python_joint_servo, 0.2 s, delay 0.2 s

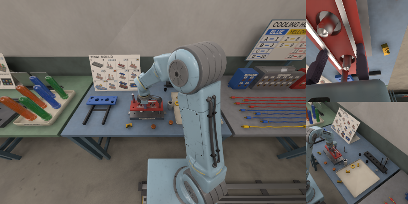R joints -27 23 6 111 -17 53 -71, 451 235 108, 0 0 -100, -100 0 0, 58. Torso joints 430. Base. Head 0 47. Camera 20 185 617, 68 0 -73, 0 -100 0
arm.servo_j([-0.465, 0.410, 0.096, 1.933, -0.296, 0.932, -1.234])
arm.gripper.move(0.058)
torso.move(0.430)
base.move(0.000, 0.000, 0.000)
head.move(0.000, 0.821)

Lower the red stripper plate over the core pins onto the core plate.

arm.servo_j([-0.472, 0.461, 0.093, 1.974, -0.281, 0.817, -1.181])
arm.gripper.move(0.048)
head.move(-0.002, 0.821)
